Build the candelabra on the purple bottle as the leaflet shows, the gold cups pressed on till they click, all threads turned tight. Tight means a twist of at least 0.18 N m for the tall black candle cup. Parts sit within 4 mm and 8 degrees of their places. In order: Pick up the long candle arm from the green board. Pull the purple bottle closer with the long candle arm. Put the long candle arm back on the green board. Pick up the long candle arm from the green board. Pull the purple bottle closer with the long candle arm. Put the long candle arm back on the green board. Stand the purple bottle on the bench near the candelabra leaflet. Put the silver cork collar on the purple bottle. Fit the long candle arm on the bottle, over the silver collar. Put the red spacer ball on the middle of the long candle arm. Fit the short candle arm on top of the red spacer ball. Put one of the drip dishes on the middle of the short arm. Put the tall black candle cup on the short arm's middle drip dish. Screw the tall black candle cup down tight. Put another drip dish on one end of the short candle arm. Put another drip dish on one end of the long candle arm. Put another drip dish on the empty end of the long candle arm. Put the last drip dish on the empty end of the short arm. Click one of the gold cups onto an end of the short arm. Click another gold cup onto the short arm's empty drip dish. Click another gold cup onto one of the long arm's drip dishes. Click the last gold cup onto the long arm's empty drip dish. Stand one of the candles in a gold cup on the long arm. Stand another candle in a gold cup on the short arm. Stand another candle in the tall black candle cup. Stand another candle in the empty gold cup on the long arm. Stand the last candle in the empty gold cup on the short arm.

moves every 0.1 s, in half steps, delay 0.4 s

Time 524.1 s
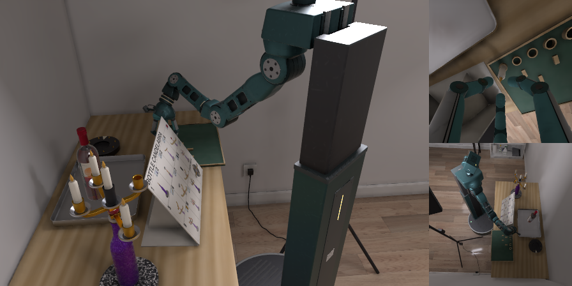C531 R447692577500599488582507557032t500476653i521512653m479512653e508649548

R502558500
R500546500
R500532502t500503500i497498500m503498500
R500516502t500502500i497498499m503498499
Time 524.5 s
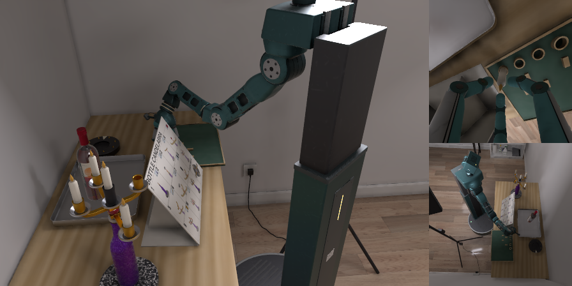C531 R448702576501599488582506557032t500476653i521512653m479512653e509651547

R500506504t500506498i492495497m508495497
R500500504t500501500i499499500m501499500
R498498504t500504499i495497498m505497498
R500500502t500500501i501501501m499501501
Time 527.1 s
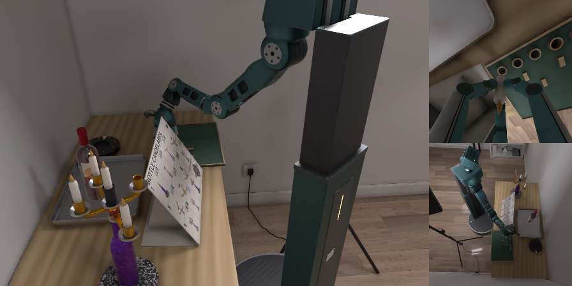C531 R448697577500599488582506557014t500485652i513507652m487508652e509639548

R500456500e500456500
R500456500e500456500
R500460500e500456500
R500472500e500458502
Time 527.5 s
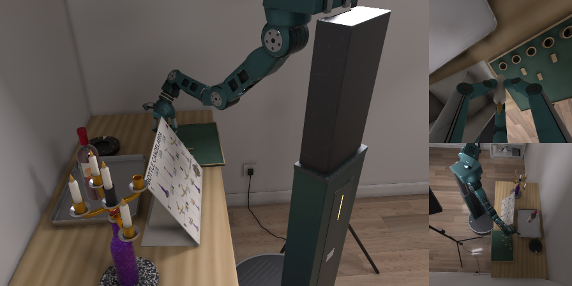C531 R448688577500599488582506557014t500485652i513507652m487508652e509630547

R500486500e500474502
hold
hold
hold
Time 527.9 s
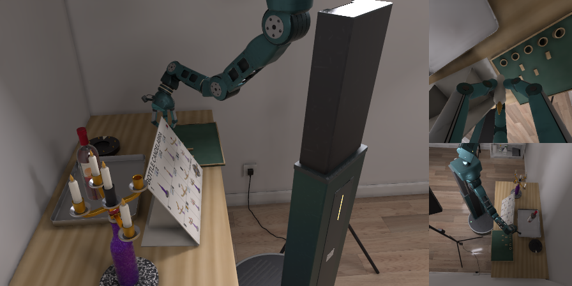C531 R448679577500599488582506557014t500485652i513507652m487508652e509621547

hold
R500482500
R500466500
R500450500
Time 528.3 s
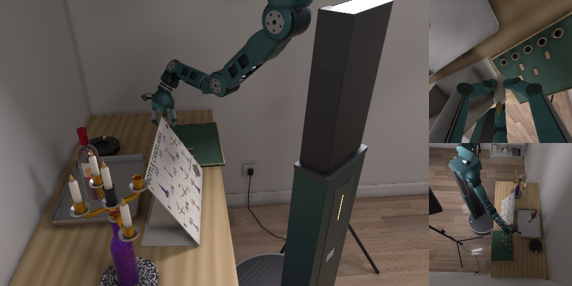C531 R448679577500599488582506557014t500485652i513507652m487508652e509618548

R500442498502498500500
R489420493506496501500
R477402486508494503500
R459392470510490503500
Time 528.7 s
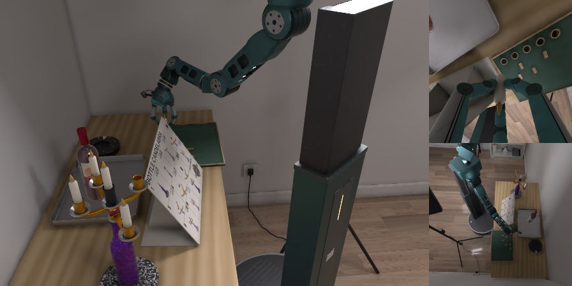C531 R448674577500599488582506557014t500485652i513507652m487508652e509618547

R448396452510488501500
R447410426508486501500
R459430405506486501500
R478452386504488500500
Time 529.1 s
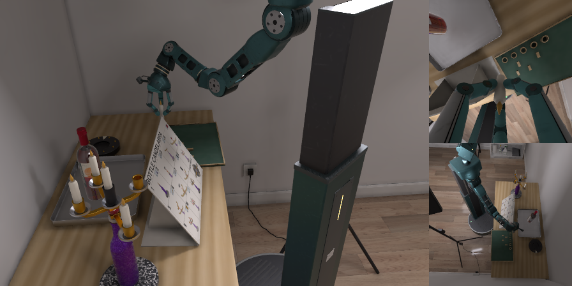C531 R445657575499600493580505560014t500485652i513507652m487508652e508618547

R495470374502490500500
R510484371500492500500
R516492370498492500500
R519496372498494500500
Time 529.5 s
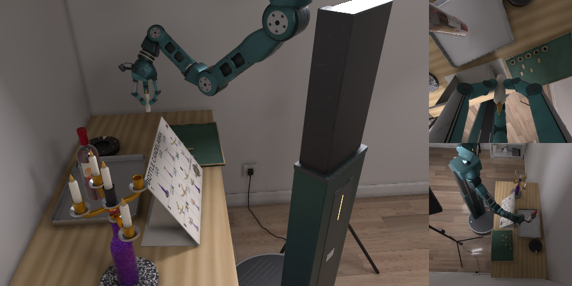C531 R435640559498600499574502567014t500485652i513507652m487508652e499614542

R521496372498494498500
R521494372498494498500
R519490372498494500500
R516486370498492500500
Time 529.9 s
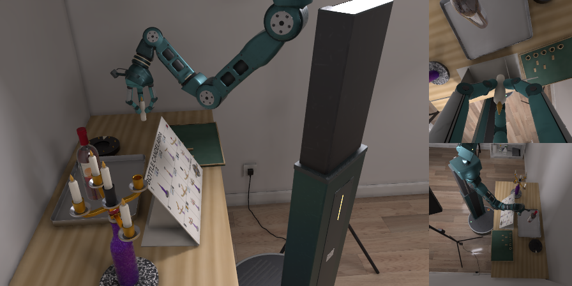C531 R437636532498600500570502572014t500485652i513507652m487508652e498620528

R514482370498490500500
R513478372498490498500
R513474372500490498500
R515472374500490500500
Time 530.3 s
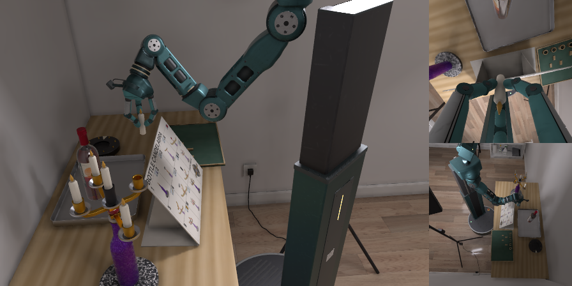C531 R441635505498600499567502575014t500485652i513507652m487508652e500624515

R519472374500490500500
R521470374500490500500
R523468375500490498500
R522468384500490498500
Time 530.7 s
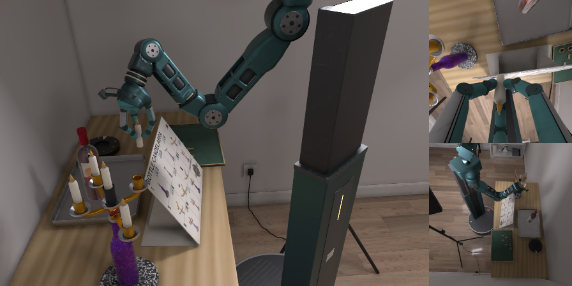C531 R444630479499600499561501579014t500485652i513507652m487508652e498623501

R521472394500490500500
R518476408500492500500
R515482426500494500500
R509486449498496500500
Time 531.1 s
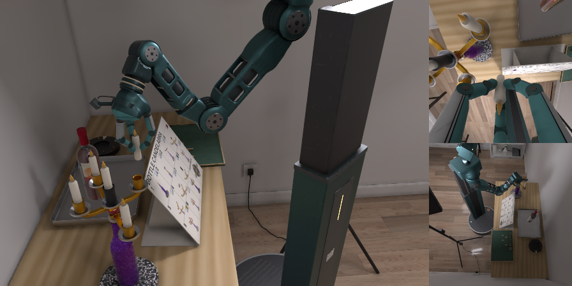C531 R448624453500600500555500583014t500485652i513507652m487508652e497619486

R505492469
R503496486498498500500
R502498496
hold
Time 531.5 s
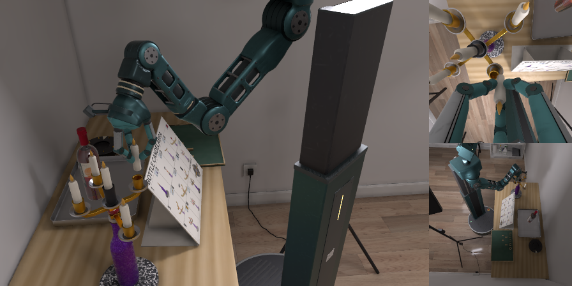C531 R452620435500600500551500586014t500485652i513507652m487508652e497613473

hold
R498512502
R496524502502500500500
R498528502
R498524500
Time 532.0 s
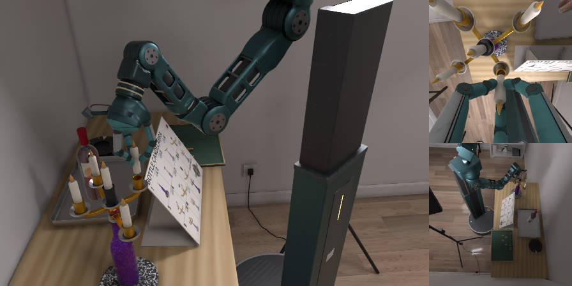C531 R452619432500600499550501587014t500485652i513507652m487508652e497612471

R500522500i485492491m514493493
R500520500
R500518500
R500516500
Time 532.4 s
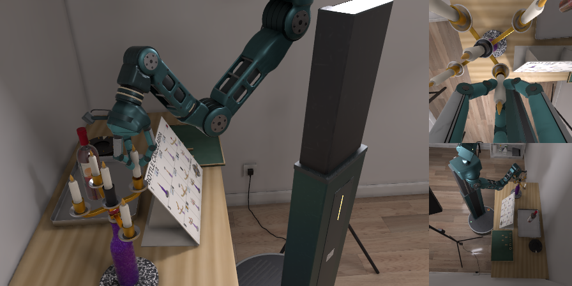C531 R452623432500600500550500587014t500485652i513507652m487508652e498613472

hold
R500504500
hold
hold
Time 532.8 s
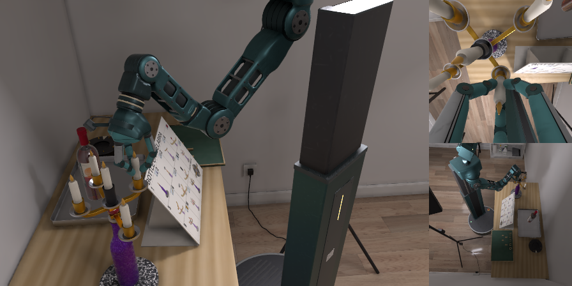C531 R452627432500600500550500587014t500485652i513507652m487508652e500616473

R500500500
hold
hold
hold
hold
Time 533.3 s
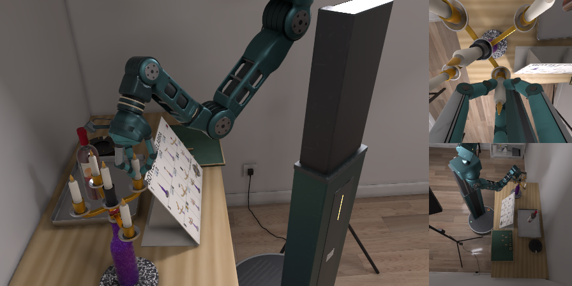C531 R452628432500600500550500587014t500485652i513507652m487508652e500616473

R500500500
hold
hold
Rt500510495m513494493
R500502500t500505498i493496496m507497497
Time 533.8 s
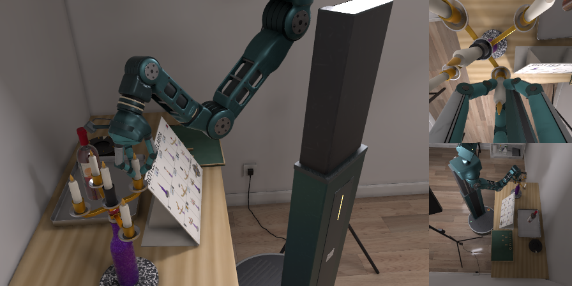C531 R452628432500600500550500587014t500485652i513507652m487508652e500616473

R500504500500498500500t500499500i500500501m500500501
Ri501500500m499500500
R502504502500496500500t500498500i501501500m499501500
Rt500498500i501501499m498501499
R500498500500498500500t500497500i502501500m497502500
R500480500500498500500t500494500i506503500m495503500
R500460500t500495500
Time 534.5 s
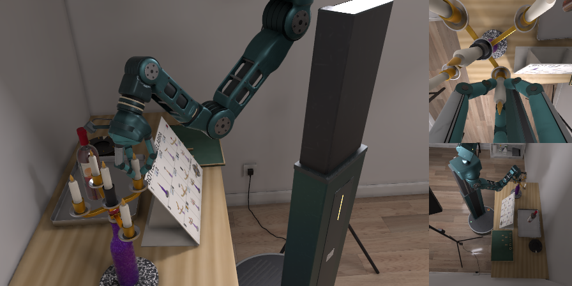C531 R452628432500600500549500587017t500483652i514508653m486508653e500616473

R500434500t500497500m497502500
R500418498498500500500t500498500i502501500m498501500
R507424485490500503500t500493500i506504500m493504500
R518442472484498505500t500488500i511506500m489506500
